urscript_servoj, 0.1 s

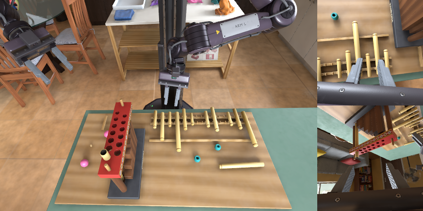R joints 97 54 -109 93 -31 30 67, 582 -120 370, 20 74 -64, -97 26 0, 64. L joints 16 49 -48 118 -55 -63 -57, 406 166 159, 41 2 -91, 17 -98 5, 30. Torso joints 910. Base. Camera 831 310 662, -59 -28 -76, -37 93 -5
servoj([1.6884, 0.9431, -1.9082, 1.6155, -0.5386, 0.5165, 1.1670]) # right
rq_move(107) # right
servoj([0.2741, 0.8467, -0.8429, 2.0609, -0.9642, -1.1065, -0.9870]) # left
rq_move(186) # left
set_torso([0.910])
set_base([0.000, 0.000, 0.0000])

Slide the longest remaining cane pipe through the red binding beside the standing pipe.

servoj([1.6878, 0.9417, -1.9083, 1.6136, -0.5383, 0.5171, 1.1669]) # right
servoj([0.2159, 0.8465, -0.9413, 2.0134, -0.8230, -1.1789, -0.9478]) # left
